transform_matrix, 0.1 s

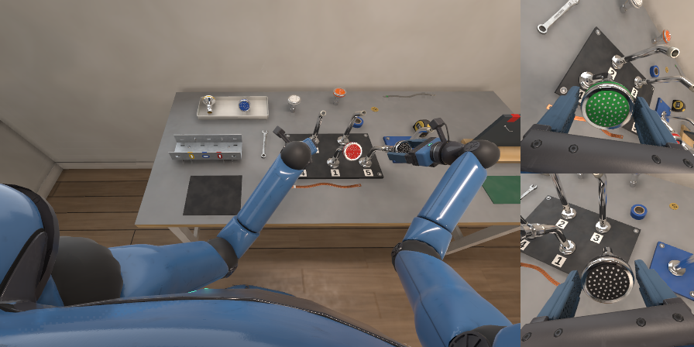R 674 -376 197, 59 39 -71, 67 -73 16, 76. L 608 -40 197, 69 -13 -71, 40 -74 53, 76. Base. Camera 100 13 799, 54 10 -84, 19 -98 0
right matrix: 0.452 0.669 0.590 0.674 0.568 -0.726 0.387 -0.376 0.687 0.160 -0.709 0.197; gripper: 0.076
left matrix: 0.596 0.405 0.694 0.608 0.656 -0.743 -0.130 -0.040 0.463 0.532 -0.709 0.197; gripper: 0.076
base: 0.000 0.000 0.000

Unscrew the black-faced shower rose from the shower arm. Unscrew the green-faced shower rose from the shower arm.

right matrix: 0.449 0.670 0.591 0.674 0.571 -0.724 0.387 -0.377 0.687 0.164 -0.708 0.197; gripper: 0.054
left matrix: 0.594 0.402 0.697 0.608 0.655 -0.744 -0.129 -0.040 0.467 0.533 -0.705 0.197; gripper: 0.054
